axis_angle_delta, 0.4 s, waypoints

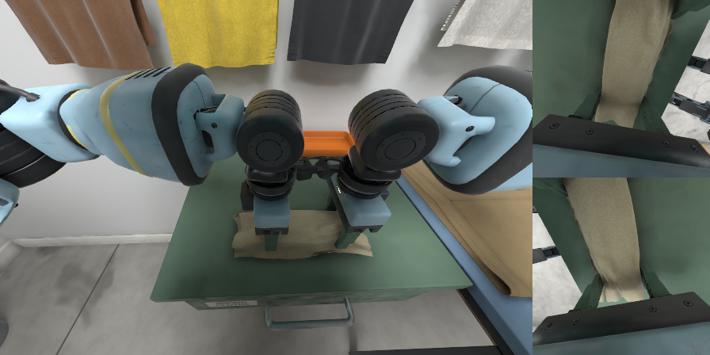R 423 -137 837, 0 0 -100, 100 3 0, 64. L 420 -8 837, 0 -1 -100, -100 -1 0, 65. Base. Head 0 45. Camera 243 0 1149, 71 0 -71, 0 -100 0

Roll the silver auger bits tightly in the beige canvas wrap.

right position: 0.5 -0.1 2.1; rotation: -0.98 -0.06 0.19 0.4; gripper: 6.2
left position: 0.4 -0.1 2.1; rotation: 0.01 -0.95 -0.31 0.5; gripper: 6.3
base: -0.1 0.0 0.0
head: -0.1 -0.2
